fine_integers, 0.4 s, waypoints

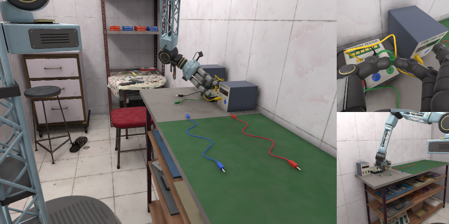R 799 -167 942, 50 -71 -49, -81 -59 3, 5, tips 0 -16 158, 30 94 176, 0 12 160, -30 94 177. Camera -100 -922 1242, 58 72 -37, 78 -62 2
79925,-16746,94213,21204,-10501,12134,461,0,-1631,15801,3034,9354,17618,0,1160,16033,-3034,9417,17681

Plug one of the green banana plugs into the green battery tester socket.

79992,-16543,91571,20904,-10429,12527,0,0,-904,15444,3034,9410,17614,0,7,15409,-3034,9362,17705
